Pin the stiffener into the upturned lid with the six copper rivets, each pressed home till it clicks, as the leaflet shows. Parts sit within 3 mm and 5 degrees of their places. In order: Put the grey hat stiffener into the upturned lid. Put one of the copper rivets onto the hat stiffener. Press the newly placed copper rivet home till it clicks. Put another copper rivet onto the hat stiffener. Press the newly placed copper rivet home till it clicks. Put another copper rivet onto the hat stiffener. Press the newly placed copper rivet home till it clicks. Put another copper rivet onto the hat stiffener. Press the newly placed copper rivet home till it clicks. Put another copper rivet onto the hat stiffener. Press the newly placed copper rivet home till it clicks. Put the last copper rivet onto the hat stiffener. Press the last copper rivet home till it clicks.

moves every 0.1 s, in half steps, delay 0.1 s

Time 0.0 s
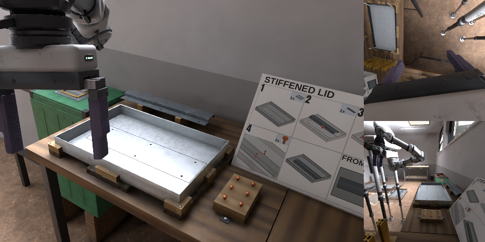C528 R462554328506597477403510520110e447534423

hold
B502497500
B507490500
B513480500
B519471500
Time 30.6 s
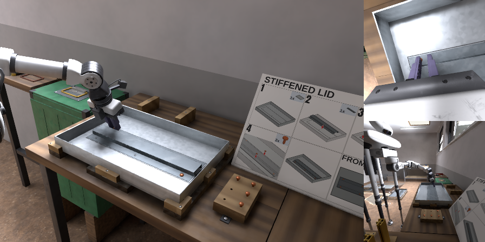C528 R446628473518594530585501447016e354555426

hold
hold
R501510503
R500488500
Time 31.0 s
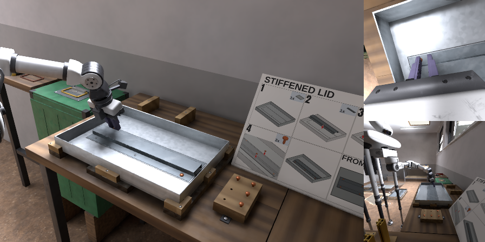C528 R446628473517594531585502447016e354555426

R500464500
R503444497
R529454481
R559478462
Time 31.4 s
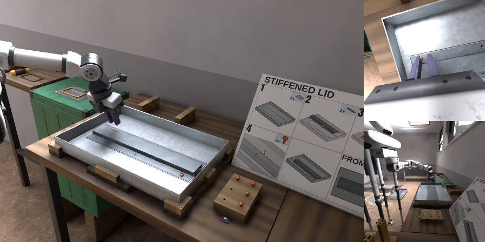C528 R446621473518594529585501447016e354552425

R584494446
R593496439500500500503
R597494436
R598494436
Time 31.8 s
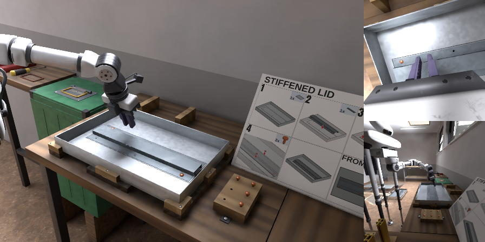C528 R463619462518594529585500447016e363550432

R598494438
R598494436
R597494436
R597494436
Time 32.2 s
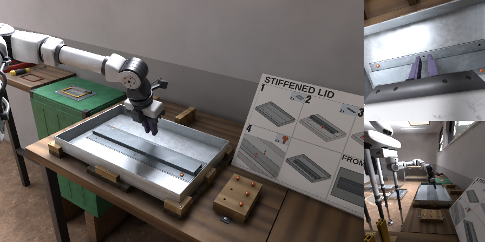C528 R483618450517594529585501447016e382549441

R596496438
R597496436
R597494436
R597494436
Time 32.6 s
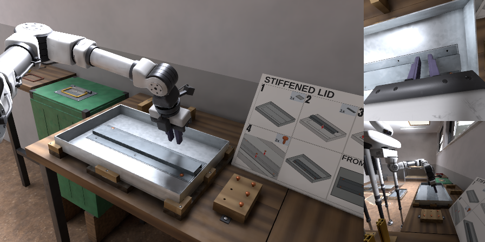C528 R502617437517594529585501447019e405549446

R596494438
R597496436
R598498436
R597502436
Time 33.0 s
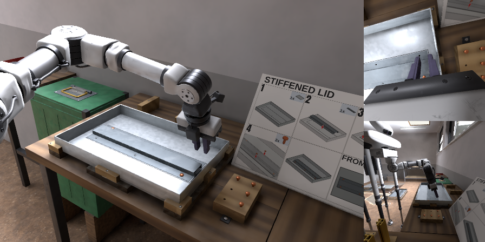C528 R522616425517594529585501447019e428550445

R594510437
R591520440
R573530453
R551536468
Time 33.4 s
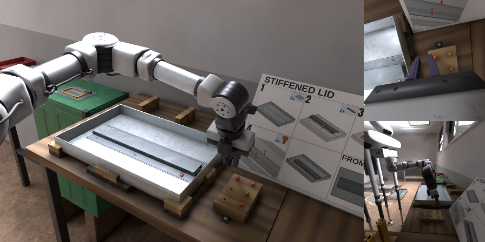C528 R541618413517594529585501447019e450552438

R522532482
R503526493
R496520499
R496516500
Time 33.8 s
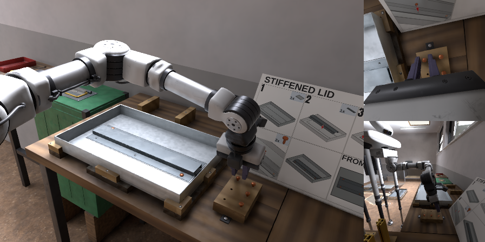C528 R545625410517594529585501447019e457556434

hold
hold
hold
hold
R498500499498500499481
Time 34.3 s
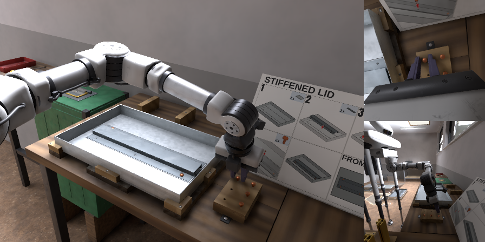C528 R544626410518594529585501447019e457557435

hold
hold
hold
hold
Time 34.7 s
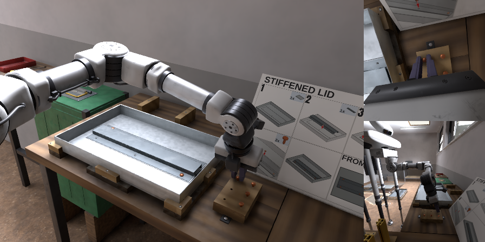C528 R544626409518594528585500447012e456557435

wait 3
R500488500
R497474503
R479454511
R453444523
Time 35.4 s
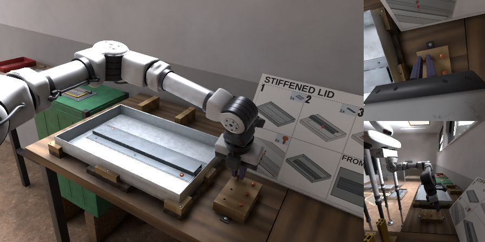C528 R544624409518594528585500447010e456556435

R425448536
R405462543
R393480546
R391494547
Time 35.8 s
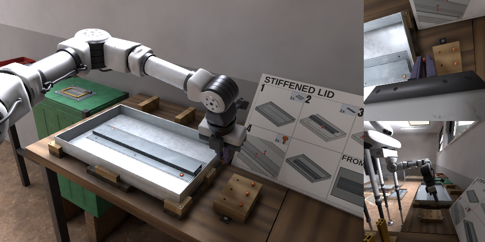C528 R531614415518594529585500447010e442549441

R390502549
R389506550
R390506549
R390506549
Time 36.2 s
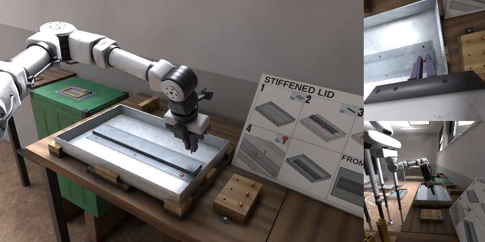C528 R509614425518594529585500447010e418548446

R390506549
R390506549
R390506549
R390506549
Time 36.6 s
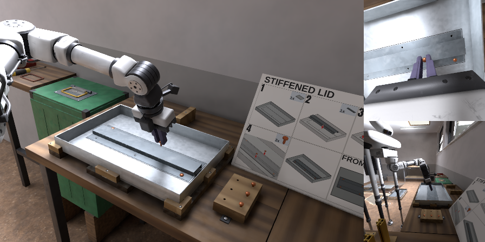C528 R486615434518594529585500447010e391548443

R390508549
R390508549
R390508549
R390506549
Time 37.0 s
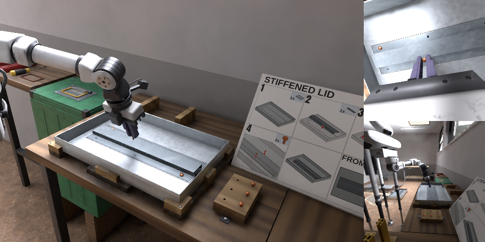C528 R464616444518594528585500447010e365548433

R390506549
R393508547
R411518539
R436526529
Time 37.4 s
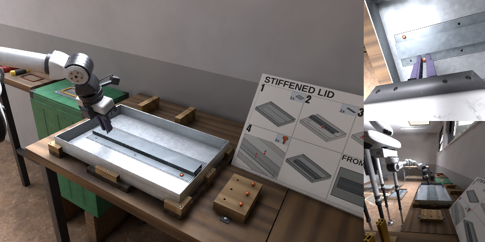C528 R442618453518594528585499447010e345549416

R465526515
R483520504
R496510499
R501504498
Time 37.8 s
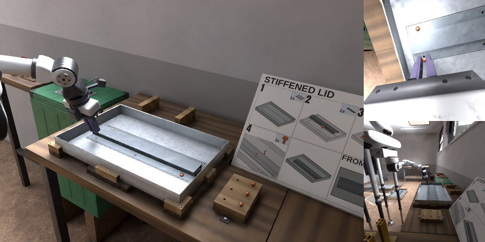C528 R433622457518594528585500447010e340551410

hold
hold
hold
R500508506
R500516511
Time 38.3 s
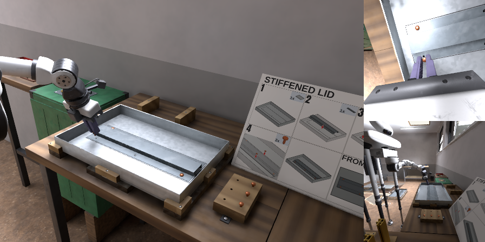C528 R433623456518594528585500447010e340551410

R500520511
R500518506
R499520502
R500520500
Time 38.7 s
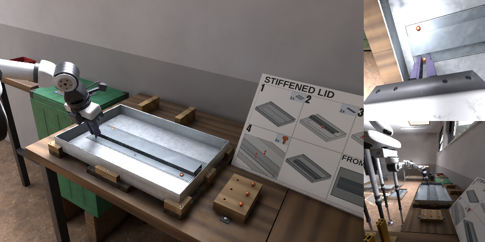C528 R433626458518594528585500447010e340553411

R501514498
hold
hold
hold
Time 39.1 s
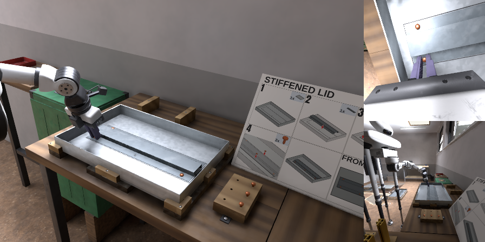C528 R433629458518594529585500447010e340555411

R500500500500502500510
R500500500500502500506
hold
hold
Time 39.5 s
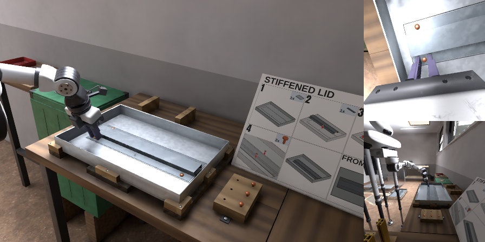C528 R433629458518594529584500446020e340555411

R500496500
R503490499
R506488496
R514494490
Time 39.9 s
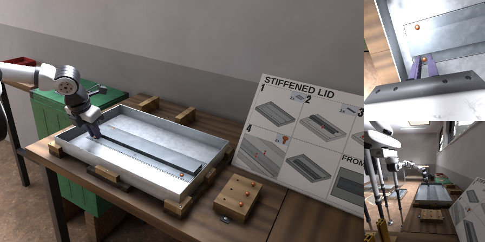C528 R433628458518594529584500446016e340554411

R515506489
R511516493
R504522500
R503528503
